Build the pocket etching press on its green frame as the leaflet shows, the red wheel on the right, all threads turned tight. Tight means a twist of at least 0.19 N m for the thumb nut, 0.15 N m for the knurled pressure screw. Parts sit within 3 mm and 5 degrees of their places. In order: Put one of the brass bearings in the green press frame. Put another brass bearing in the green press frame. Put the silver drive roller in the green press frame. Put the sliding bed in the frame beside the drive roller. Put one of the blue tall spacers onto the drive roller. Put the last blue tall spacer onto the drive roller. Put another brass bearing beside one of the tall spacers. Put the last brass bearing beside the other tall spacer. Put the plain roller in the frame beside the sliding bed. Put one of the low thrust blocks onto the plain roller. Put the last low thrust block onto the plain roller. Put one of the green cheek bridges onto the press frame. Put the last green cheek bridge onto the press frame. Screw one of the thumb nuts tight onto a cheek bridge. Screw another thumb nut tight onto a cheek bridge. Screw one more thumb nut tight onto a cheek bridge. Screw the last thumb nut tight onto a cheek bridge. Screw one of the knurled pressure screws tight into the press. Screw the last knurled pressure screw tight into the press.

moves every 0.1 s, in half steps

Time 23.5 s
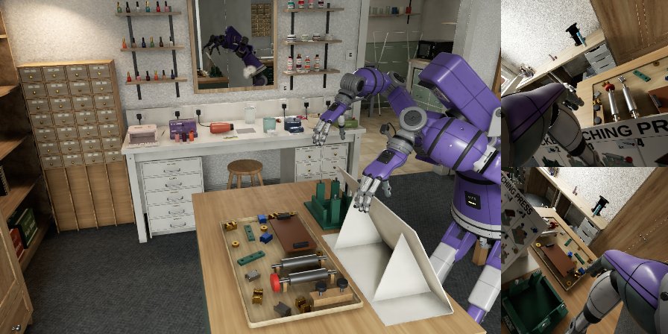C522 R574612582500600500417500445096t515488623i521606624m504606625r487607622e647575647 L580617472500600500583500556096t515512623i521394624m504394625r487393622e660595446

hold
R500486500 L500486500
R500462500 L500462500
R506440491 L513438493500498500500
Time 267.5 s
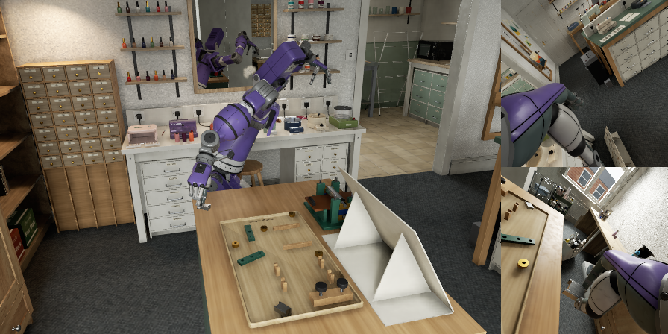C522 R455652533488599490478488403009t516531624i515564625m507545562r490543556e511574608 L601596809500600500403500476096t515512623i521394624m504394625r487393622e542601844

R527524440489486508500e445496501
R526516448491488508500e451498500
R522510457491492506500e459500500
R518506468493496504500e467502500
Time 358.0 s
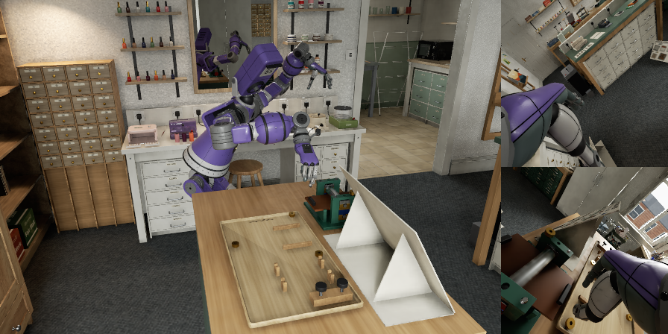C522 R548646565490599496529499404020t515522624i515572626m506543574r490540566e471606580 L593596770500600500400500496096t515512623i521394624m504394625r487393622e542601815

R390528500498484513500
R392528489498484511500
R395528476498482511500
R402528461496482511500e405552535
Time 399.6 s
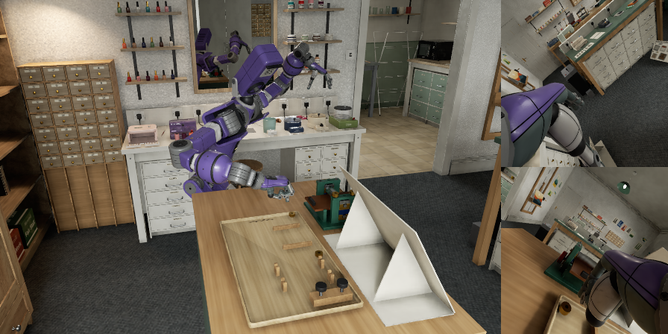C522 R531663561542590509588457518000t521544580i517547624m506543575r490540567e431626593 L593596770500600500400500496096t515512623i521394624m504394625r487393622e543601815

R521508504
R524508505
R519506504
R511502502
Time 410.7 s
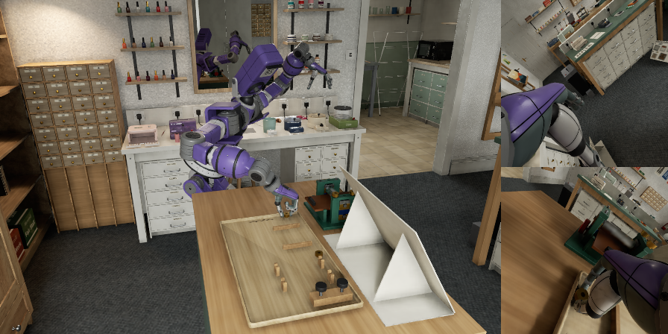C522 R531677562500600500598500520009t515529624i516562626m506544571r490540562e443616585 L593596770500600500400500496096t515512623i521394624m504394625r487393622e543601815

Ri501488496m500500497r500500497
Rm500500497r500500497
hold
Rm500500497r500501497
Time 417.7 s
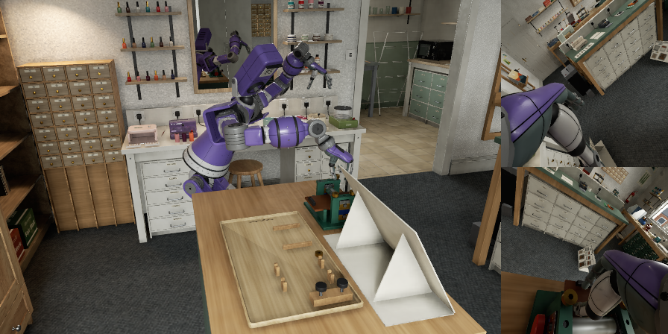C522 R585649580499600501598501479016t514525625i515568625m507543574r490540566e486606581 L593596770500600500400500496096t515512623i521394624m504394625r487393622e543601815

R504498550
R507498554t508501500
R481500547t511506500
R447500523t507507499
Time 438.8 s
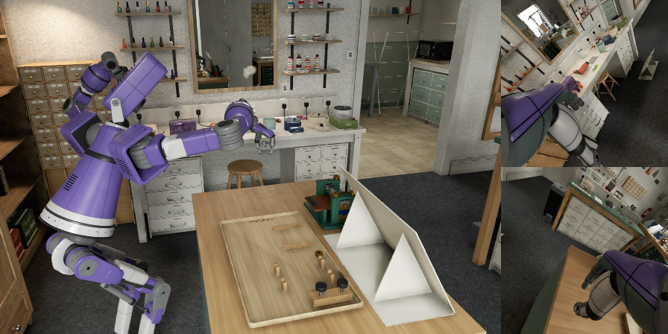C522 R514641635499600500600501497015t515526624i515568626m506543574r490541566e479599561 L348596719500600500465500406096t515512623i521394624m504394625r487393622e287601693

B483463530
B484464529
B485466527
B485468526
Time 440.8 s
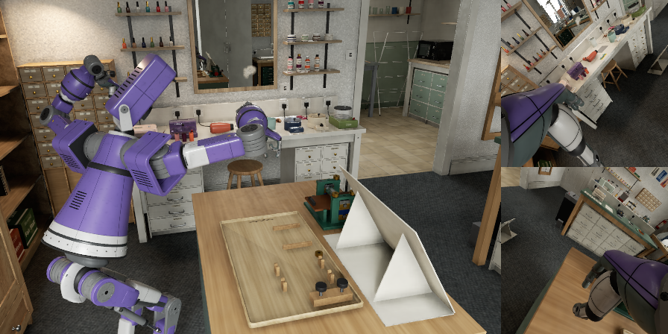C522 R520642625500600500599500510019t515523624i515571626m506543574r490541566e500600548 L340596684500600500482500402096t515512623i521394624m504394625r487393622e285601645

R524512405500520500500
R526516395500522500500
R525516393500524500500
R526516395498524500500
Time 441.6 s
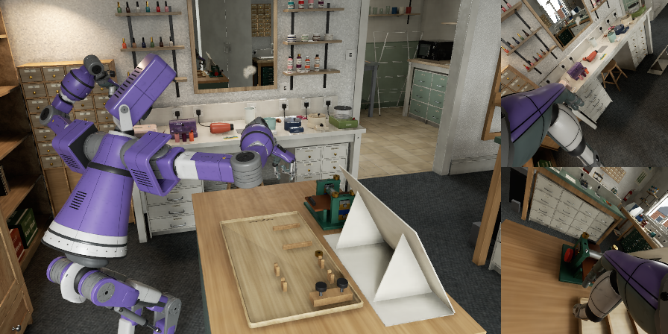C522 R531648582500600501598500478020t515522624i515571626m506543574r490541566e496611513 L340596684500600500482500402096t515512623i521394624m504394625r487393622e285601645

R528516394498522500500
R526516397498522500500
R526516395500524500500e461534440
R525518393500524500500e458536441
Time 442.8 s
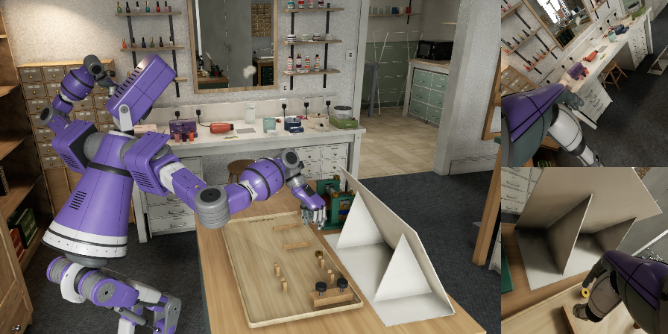C522 R548661510499600501573501431020t515522624i515571626m506543574r490541566e472627482 L340596684500600500482500402096t515512623i521394624m504394625r487393622e285601645

R523522410498518498500
R516526438498514498500
R509528464
R503520485500504500500
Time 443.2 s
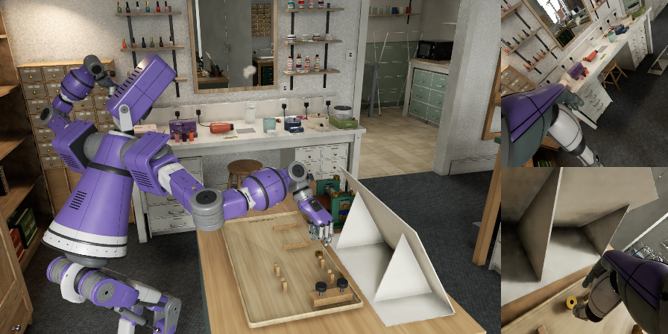C522 R551666498500600500567500425020t515522624i515571626m506543574r490541566e468627480 L340596684500600500482500402096t515512623i521394624m504394625r487393622e285601645

R500506498500502500500
R500500502
hold
R500502502
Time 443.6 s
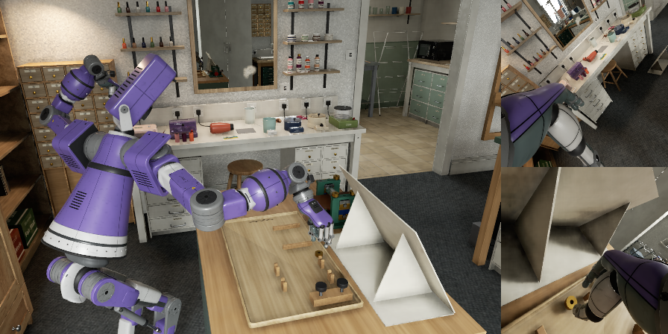C522 R551667498500600500566500425020t515522624i515571626m506543574r490541566e468627479 L340596684500600500482500402096t515512623i521394624m504394625r487393622e285601645

R498516502
R498530502
R500538502e496514501
R500536502e496514501
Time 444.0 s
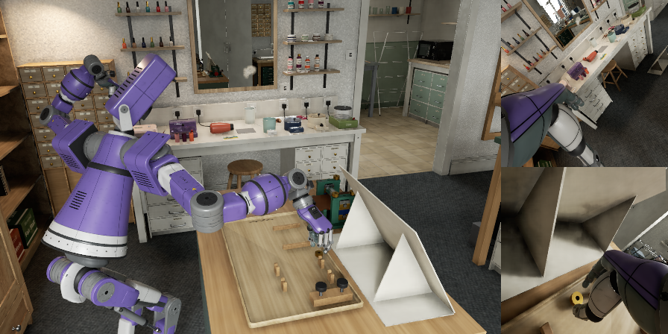C522 R551673498500600500566500425020t515522624i515571626m506543574r490541566e468629480 L340596684500600500482500402096t515512623i521394624m504394625r487393622e285601645

R500532500
R500528498
R500514498
R500506500
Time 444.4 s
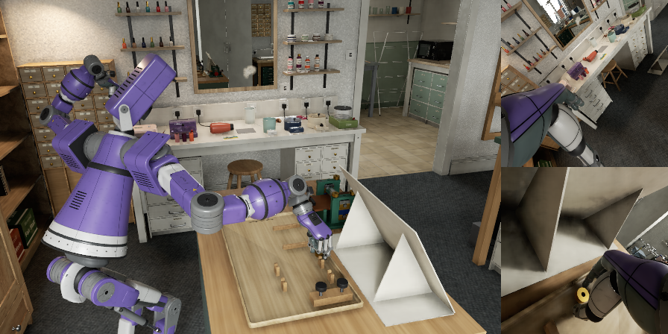C522 R551677498500600500566500425020t515522624i515571626m506543574r490541566e468630480 L340596684500600500482500402096t515512623i521394624m504394625r487393622e285601645

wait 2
Rt500505500i500494500
hold
Rt500505500i500493499
Rt500504500i500493499
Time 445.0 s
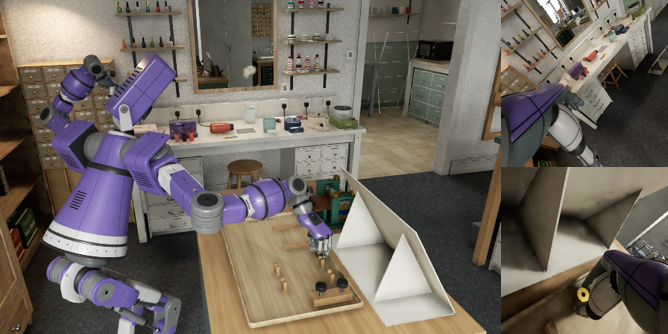C522 R551677498500600500566500425013t515527624i515566626m506543574r490541566e468630480 L340596684500600500482500402096t515512623i521394624m504394625r487393622e285601645

Rt500504500i500494500
Rt500501500i500501500
Rt500503499i500496499m500500499r500500499
Rt500508498i501492497m500500497r500500497
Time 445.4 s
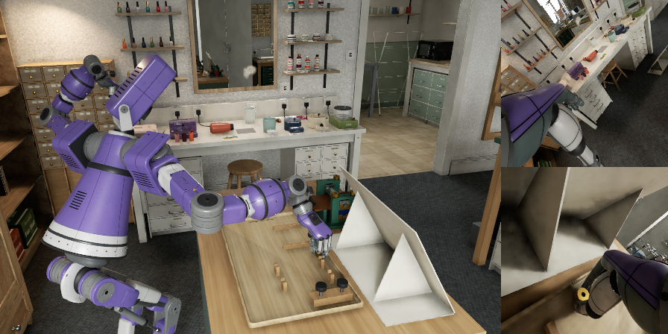C522 R551677498500600500566500425010t515529624i515564626m506544574r490541566e468630480 L340596684500600500482500402096t515512623i521394624m504394625r487393622e285601645

Rt501511497i502488496
Rm500500497r500500497
Rt501512497m500500497r500500497
Rm500500497
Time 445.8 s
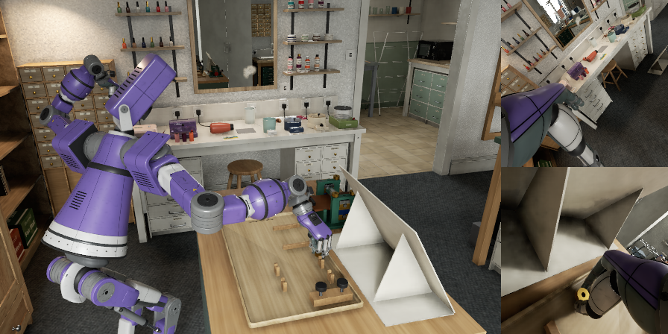C522 R551678498500600500566500425009t515529624i515562625m506544570r490541561e468630480 L340596684500600500482500402096t515512623i521394624m504394625r487393622e285601645

Ri501490497m500500497r500501497
hold
Rm500500497r500501497
R500486500
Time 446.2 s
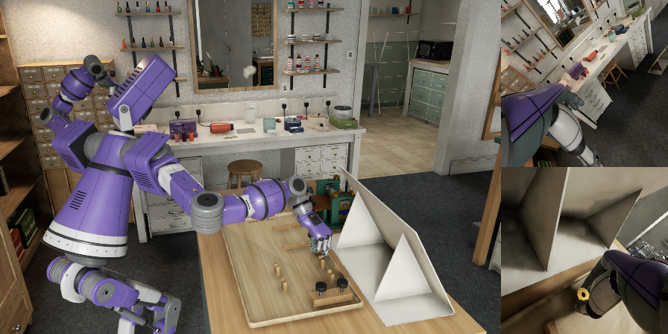C522 R551677498500600500566500425009t515529624i515562625m507544566r490542558e468630480 L340596684500600500482500402096t515512623i521394624m504394625r487393622e285601645

R500464500m500500497r500501497
R494448520500490500500
R482442553500474500500
R473448579498460500500t502511497m500501498e498500498
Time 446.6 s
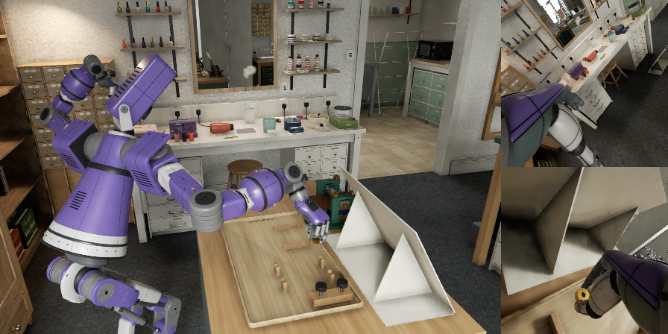C522 R549668503500600500572500431009t515529624i515562625m507544564r490543556e468628479 L340596684500600500482500402096t515512623i521394624m504394625r487393622e285601645

R470458594498452500500
R475464601500448500500
R482466604502446500500
R490468604500446502500
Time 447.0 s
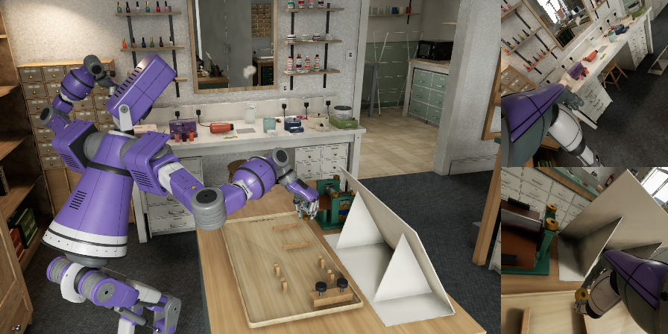C522 R544658527501600500595499468009t516529624i515562625m507545562r490543556e469627480 L340596684500600500482500402096t515512623i521394624m504394625r487393622e285601645

R499466606500444502500e536492527
R509466606502444502500
R519466604502442500500
R528466600500444500500
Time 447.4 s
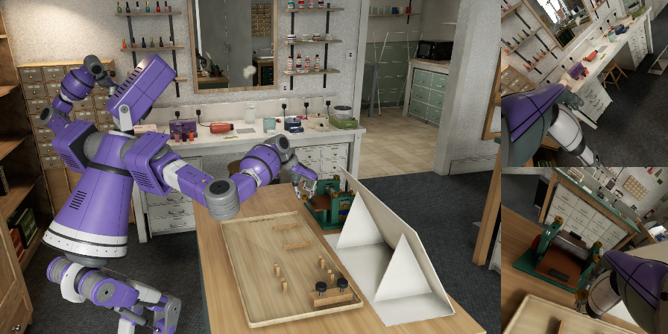C522 R546651550500600499600500510009t516529624i515562625m507545562r490543556e478623487 L340596684500600500482500402096t515512623i521394624m504394625r487393622e285601645

R536466599502446500500
R546468597502446500500
R555472591502446500500
R560476584502448500500
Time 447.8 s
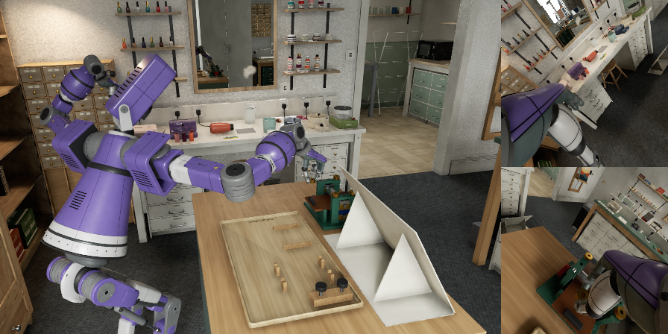C522 R557645571499600500587501549009t516529624i515562625m507545562r490543556e489616500 L340596684500600500482500402096t515512623i521394624m504394625r487393622e285601645

R561484579502452498500
R549500561502464498500
R527522531500482498500
R510528510500494500500
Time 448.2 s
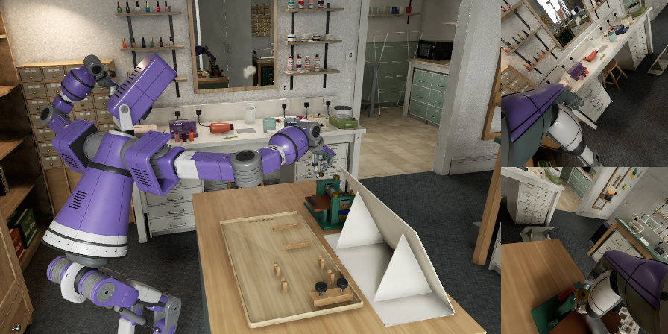C522 R565646582500600499574501567009t516529624i515562625m507545562r490543556e496611513 L340596684500600500482500402096t515512623i521394624m504394625r487393622e285601645

hold
R502504498
R500502498502500498500
hold
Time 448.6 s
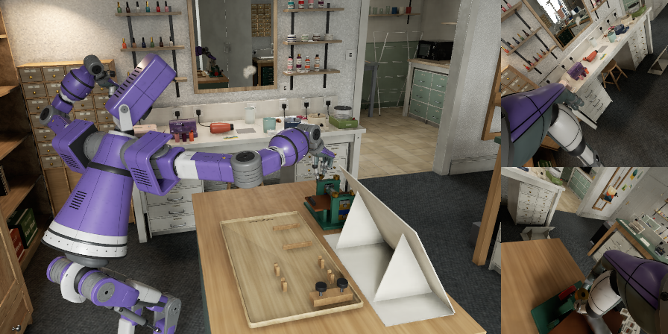C522 R565647581500600500574500567009t516529624i515562625m507545562r490543556e496611513 L340596684500600500482500402096t515512623i521394624m504394625r487393622e285601645

R500500500500500500500
R502500500
R502500498
hold
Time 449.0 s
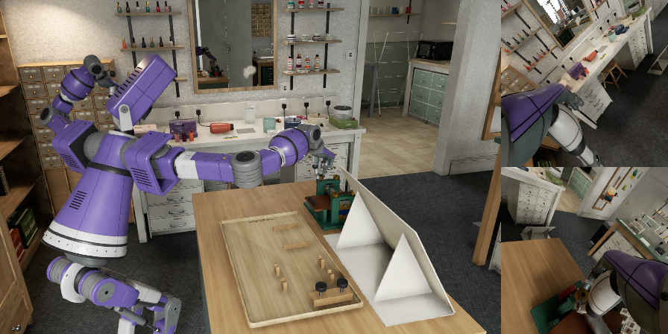C522 R565647581500600500574500567009t516529624i515562625m507545562r490543556e496611513 L340596684500600500482500402096t515512623i521394624m504394625r487393622e285601645

R500502498
R500506500
R500508500
R500506500
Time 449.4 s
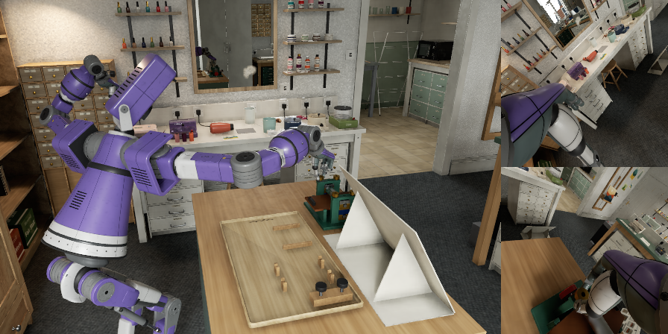C522 R565648581500600500574500567009t516529624i515563625m507545562r490543556e496612513 L340596684500600500482500402096t515512623i521394624m504394625r487393622e285601645

hold
hold
R500502500500524500500t501521493i504480493m500500502r500500501
R500502500500548500500t503535484i507467484
R500502500500556500500t505541479i508461478m500500501
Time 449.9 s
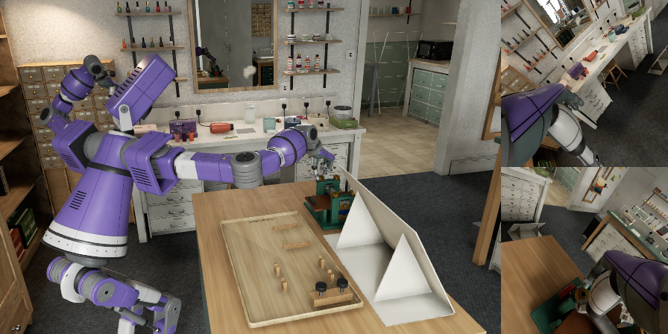C522 R565648581500600500585500553008t514531624i516562625m507545564r490543556e495612512 L340596684500600500482500402096t515512623i521394624m504394625r487393622e285601645

R502500500500552500500
R502496500500532500500t507540479m500500499r500500499
R502494500i508461478
R502494500
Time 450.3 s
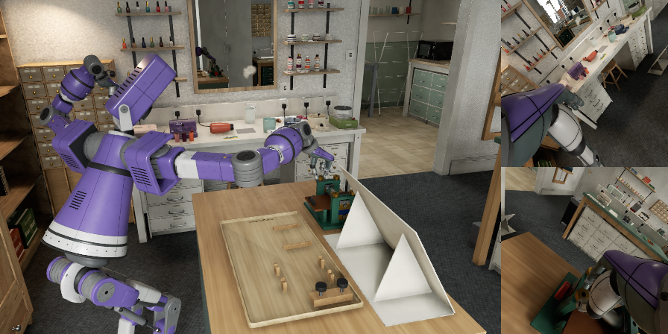C522 R565648581500600500595500531007t514531624i516562625m507545563r490543556e496611514 L340596684500600500482500402096t515512623i521394624m504394625r487393622e285601645

R502494500500500500500
hold
hold
R502496500t503522492i503478492
R502498500t500501500i500499500
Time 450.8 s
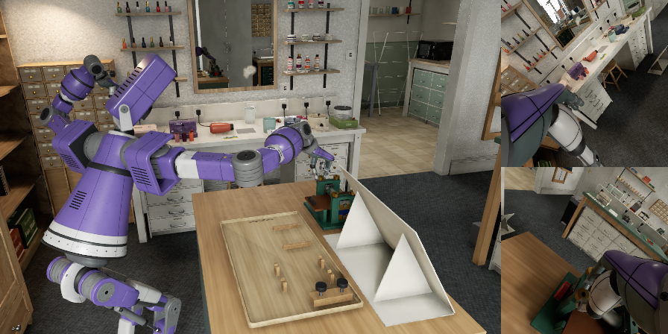C522 R565648581500600500595500531008t514531624i515562625m507545563r490543556e496611514 L340596684500600500482500402096t515512623i521394624m504394625r487393622e285601645

R500500498t500499500i501501500
R500502500t500499500i501502500
R496502513t500499499
R489502525t500498500i500502500
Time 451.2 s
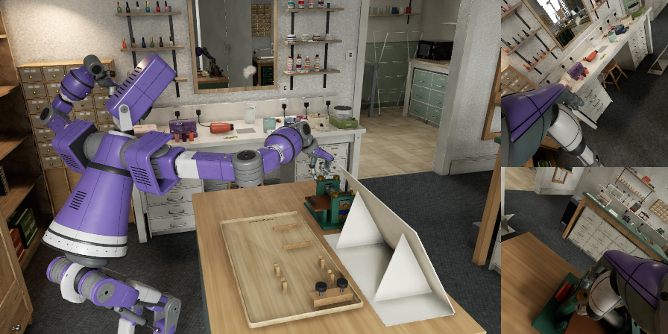C522 R565649583500600500595500531012t514528624i516565625m507545563r490543556e496611515 L340596684500600500482500402096t515512623i521394624m504394625r487393622e285601645

R471500520t500497500i500503500
R460498506t500496500m500499503r500499502
R486498482t501498500i499501500m500500506r500499505
R515500464m500500506r500499505
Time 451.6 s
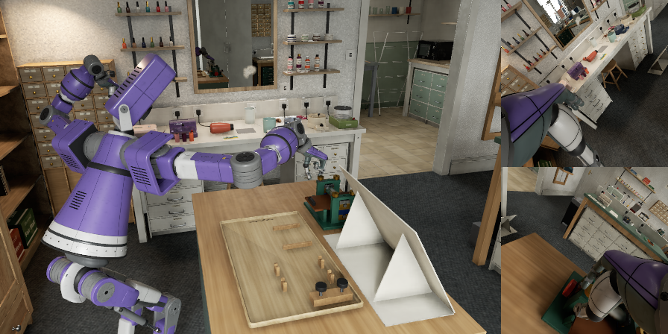C522 R560648583500600500595499531016t514525624i517568625m507544567r490542559e496612513 L340596684500600500482500402096t515512623i521394624m504394625r487393622e285601645

R523502452i499501500m500500506r500499506
R523504442
R542504465i498492499
R559500509
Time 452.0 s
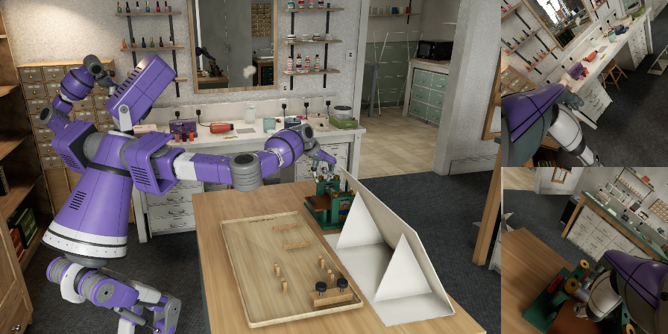C522 R568648575500600500595500531016t515525624i515568625m507544572r490541564e495612510 L340596684500600500482500402096t515512623i521394624m504394625r487393622e285601645

R532500536i500499500m499500502r500500501
R490500543r500500502
R479498547
R482498551t507502501
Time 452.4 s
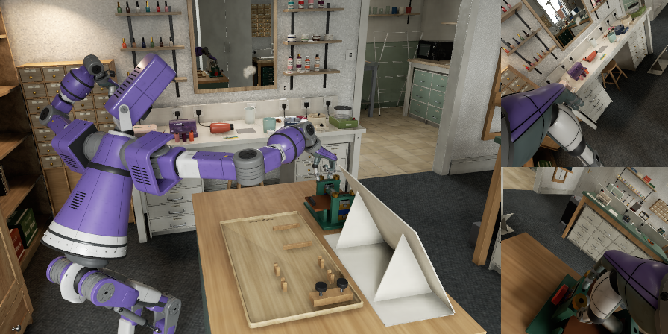C522 R568649583500600500595500531023t508518624i515568626m506544574r490541566e497611517 L340596684500600500482500402096t515512623i521394624m504394625r487393622e285601645

R459500531t510507501
R442502493t508510500
R469500466t501503500
R508498458t499500500
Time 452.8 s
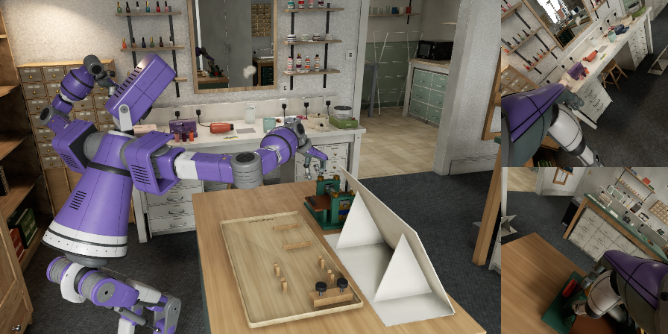C522 R560648583501600501595499532015t517527625i516569626m506544574r490541566e496612513 L340596684500600500482500402096t515512623i521394624m504394625r487393622e285601645

R521500453t498498500
R523502444
R542502467i499492499
R558498507i499495499
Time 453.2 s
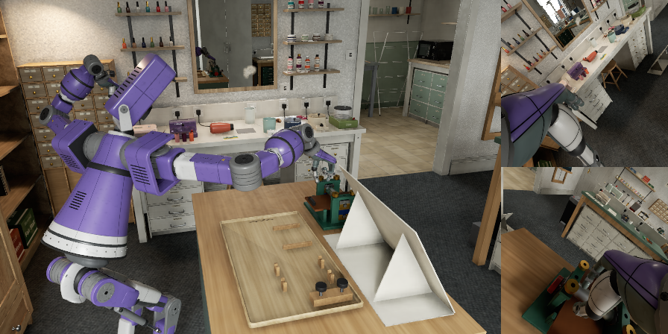C522 R568648576500600500595500531016t516525625i515568626m506544574r490541566e495612511 L340596684500600500482500402096t515512623i521394624m504394625r487393622e285601645

R531500534i500499500
R493502544
R479500547
R480498551t507502500e507490523 Le500502500
